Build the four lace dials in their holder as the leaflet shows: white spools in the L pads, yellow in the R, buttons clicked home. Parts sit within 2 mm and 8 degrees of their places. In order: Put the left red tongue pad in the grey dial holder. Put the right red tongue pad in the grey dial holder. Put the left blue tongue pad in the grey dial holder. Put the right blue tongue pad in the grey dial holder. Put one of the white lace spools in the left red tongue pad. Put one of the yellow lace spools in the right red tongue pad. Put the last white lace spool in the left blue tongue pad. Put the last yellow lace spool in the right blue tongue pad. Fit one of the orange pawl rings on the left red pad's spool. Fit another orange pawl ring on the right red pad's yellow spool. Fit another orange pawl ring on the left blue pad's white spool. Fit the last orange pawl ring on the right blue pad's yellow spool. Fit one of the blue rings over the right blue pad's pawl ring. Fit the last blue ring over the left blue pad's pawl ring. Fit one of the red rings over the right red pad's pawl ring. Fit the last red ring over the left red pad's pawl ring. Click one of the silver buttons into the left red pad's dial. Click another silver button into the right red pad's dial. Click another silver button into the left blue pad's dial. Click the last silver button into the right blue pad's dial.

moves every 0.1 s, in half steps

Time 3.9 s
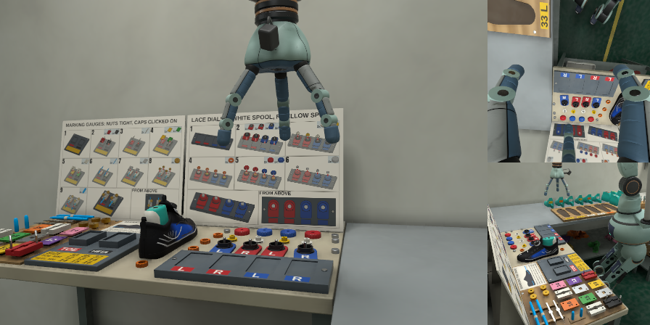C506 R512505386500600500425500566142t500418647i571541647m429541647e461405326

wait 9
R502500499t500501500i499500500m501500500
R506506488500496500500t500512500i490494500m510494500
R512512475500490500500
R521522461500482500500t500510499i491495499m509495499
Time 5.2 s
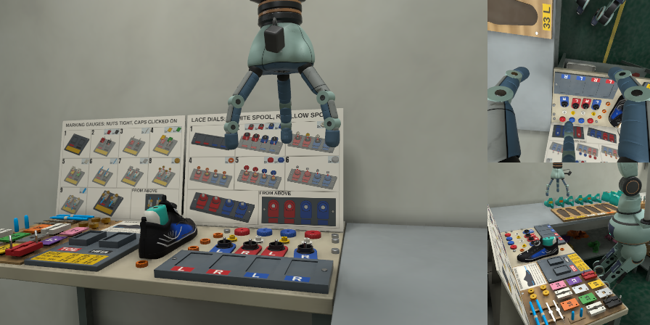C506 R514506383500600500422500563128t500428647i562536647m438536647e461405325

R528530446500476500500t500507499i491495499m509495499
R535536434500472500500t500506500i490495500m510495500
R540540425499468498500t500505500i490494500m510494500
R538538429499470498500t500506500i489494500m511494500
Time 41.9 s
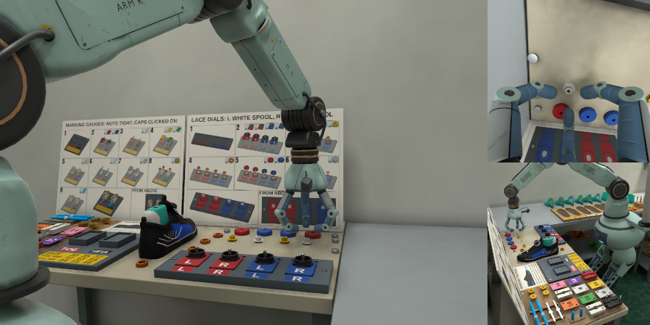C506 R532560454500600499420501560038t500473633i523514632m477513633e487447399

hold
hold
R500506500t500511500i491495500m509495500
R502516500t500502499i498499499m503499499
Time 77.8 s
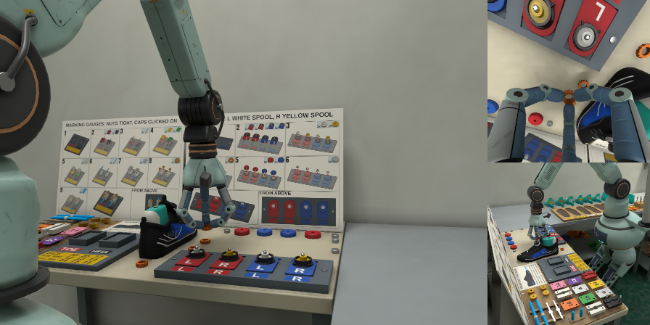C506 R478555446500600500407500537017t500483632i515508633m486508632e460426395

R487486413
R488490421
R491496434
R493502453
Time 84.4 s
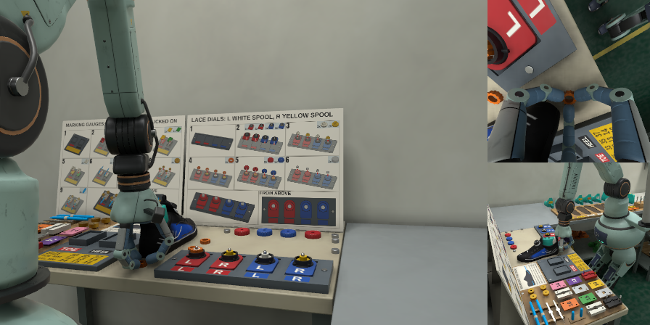C506 R448567429501600504402502482018t500484633i515509633m485509633e447422395

Rt500501498i496498497m504497497
Ri495497496m505497496
R502494498t500502498i496498497m504498497
R503484493t500503498
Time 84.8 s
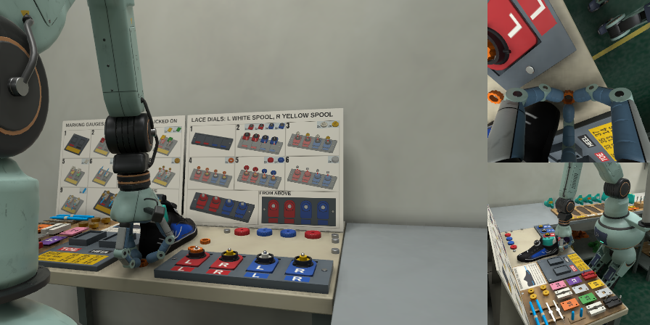C506 R448566428501600504402502482018t500483632i515508632m485508632e447422395

R511472482t500504498i495498497m505497497
R522466469498498498500i494497497
R545466458t500505497i494497496m506496496
R566470454498500500500
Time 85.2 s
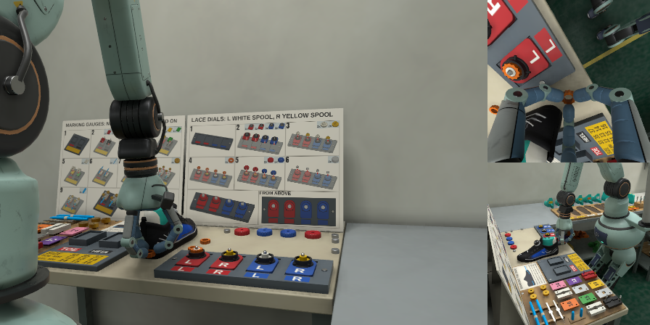C506 R455559421501600504402502481017t500483632i515508632m486508632e449416387

R582474463
R591478476496500501500
R594482491
R595484504496500499500
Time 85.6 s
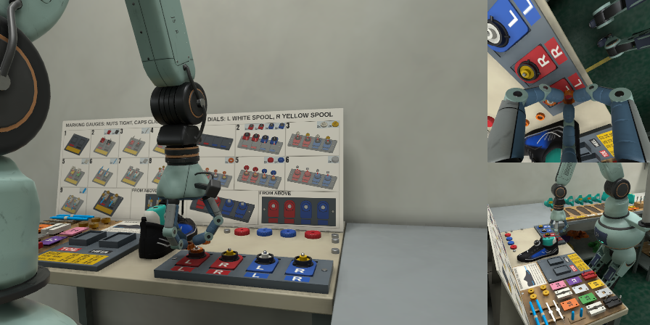C506 R475554417500600502402500482017t500483632i515508632m486508632e457413380

R587488515
R576494524498500498500
R556500526
R537504523
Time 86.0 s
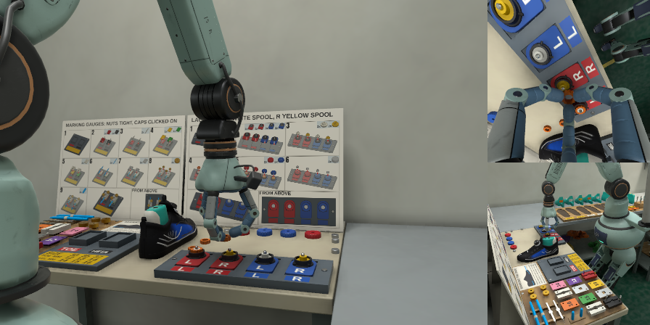C506 R490553422500600500402500482017t500483632i515508632m486508632e464416382

R519510513500500500500
R505514505
R500512500
hold
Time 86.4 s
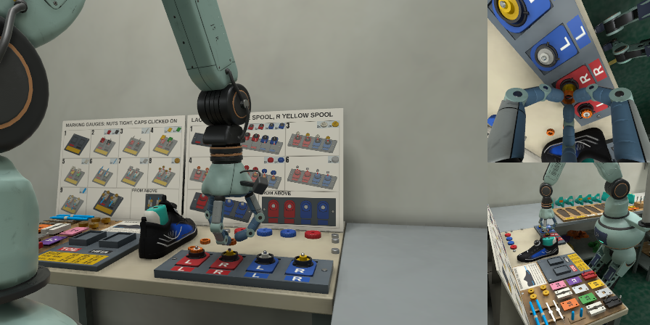C506 R491555423500600500402500482017t500483632i515508632m486508632e466418384

hold
hold
Rm505495496
R498504498
R498508498
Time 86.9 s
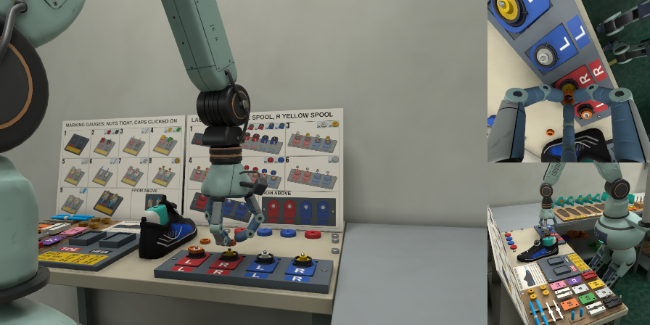C506 R491556422500600500402500482017t500483632i515508632m485508632e466418384

R498510500
R500510500
R500512500
R500512500
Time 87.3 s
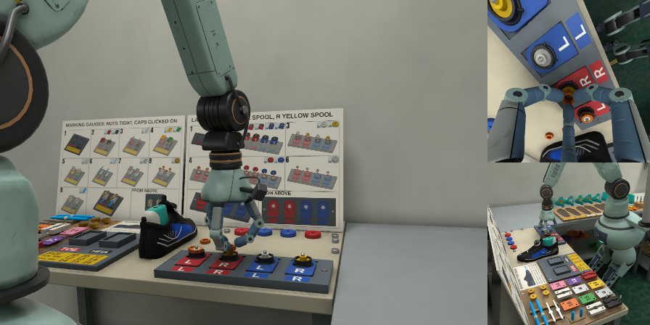C506 R491558422500600500402500482017t500483632i515508632m485508632e467420385

R500510500
R500506500
R500506500
R500508500
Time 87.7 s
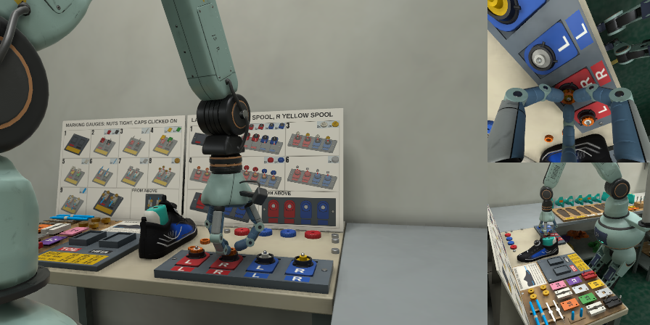C506 R491560423500600500402500482017t500483632i515508632m485508632e468421386

R500506500
hold
hold
Rt500503498i496497498m503496498
Rt500501500i499499500m501499500
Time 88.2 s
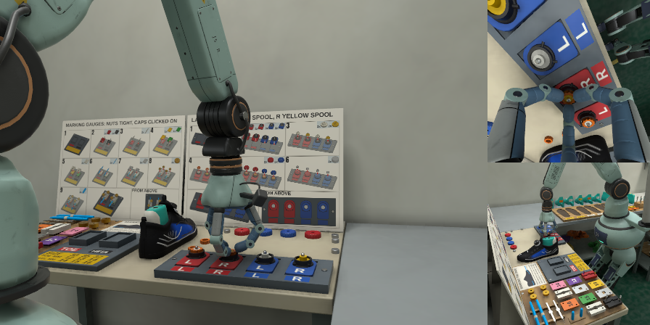C506 R491560423500600500402500482017t500483632i514508632m485508632e468421387

Rt500498500i501501500m499501500
Rt500496500i503502500m497502500
hold
Ri503502500m497502500
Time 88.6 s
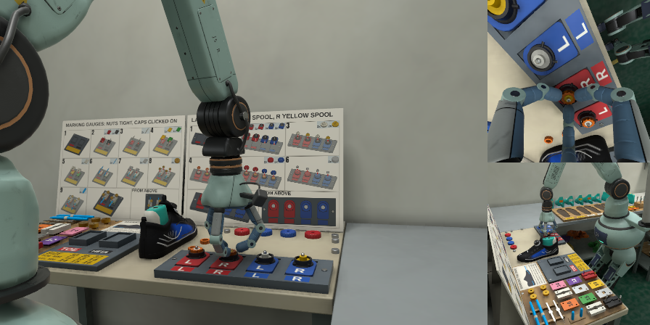C506 R491560423500600500402500482023t500480632i517509632m483509632e468421387

hold
hold
R498498502
R497490507
R493484516500504500500
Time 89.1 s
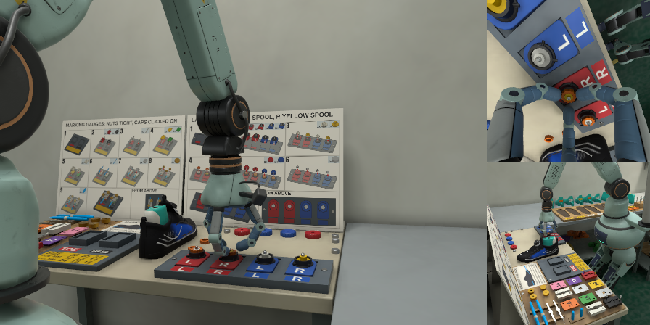C506 R491560423500600500402500482026t500479632i518510632m482511632e467421387

R485488538500510500500
R478494562500518500500
R469502580500526500500
R463506591500530500500
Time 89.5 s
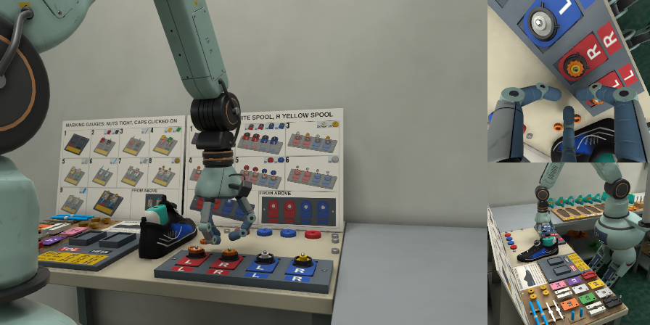C506 R486558435500600500400500495026t500479632i518510632m482511632e464423391

R462508597500532500500
R464508595500530500500
R467508582502526502500
R474508564502522502500
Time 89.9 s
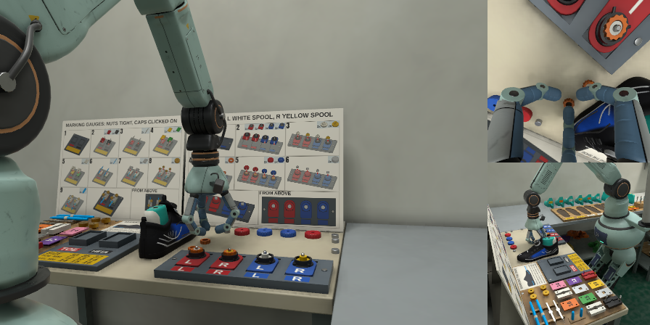C506 R478560455500600499401500517026t500479632i518510632m482511632e460432401

R482508544502516500500
R489508529502508500500
R496506513500504500500
hold
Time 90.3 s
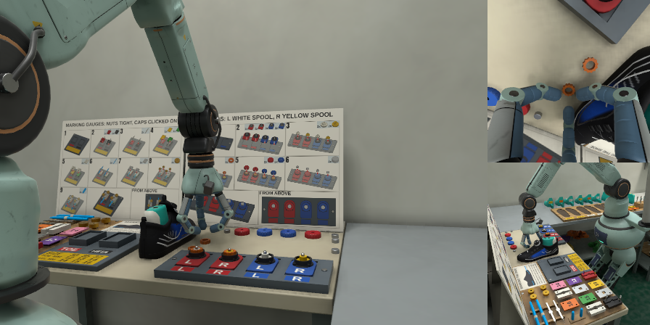C506 R475562462500600499403501525026t500479632i518510632m482511632e459436404

hold
R500506498
R500514498
R500520500
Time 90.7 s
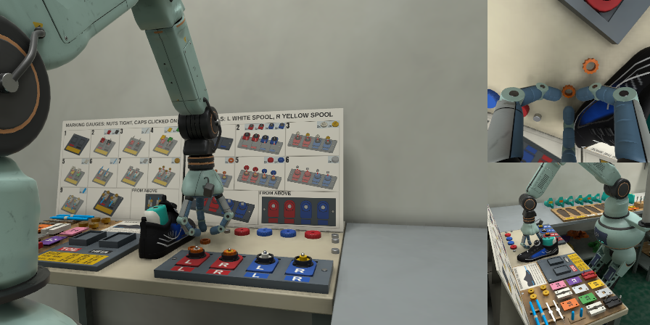C506 R475563462500600500403500525026t500479632i518510632m482511632e459436405

R500520500
R500516500
R500512500
hold
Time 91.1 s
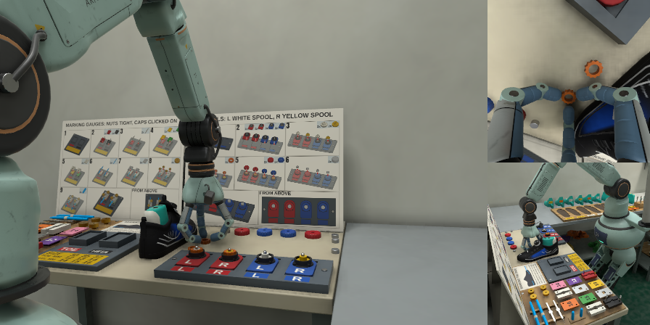C506 R475567462500600500403500525026t500479632i518510632m482511632e460439406

hold
hold
Rt500506500i496498500m504498500
hold
Rm504498500
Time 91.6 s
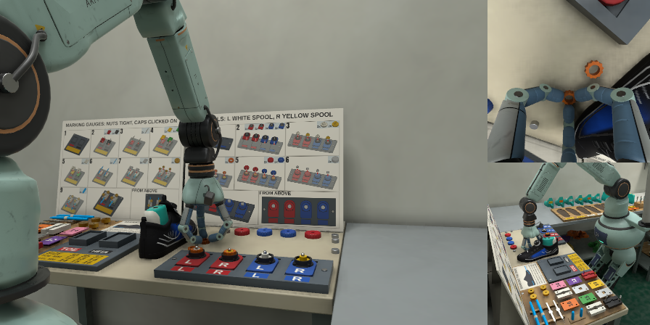C506 R475567462500600500403500525018t500484632i515509632m485509632e460439406

Rt500504500i496498500m504498500
Rt500499500i499500500m501499500
Rt500501499i497498498m503498498
Rt500502498i496498497m504497497
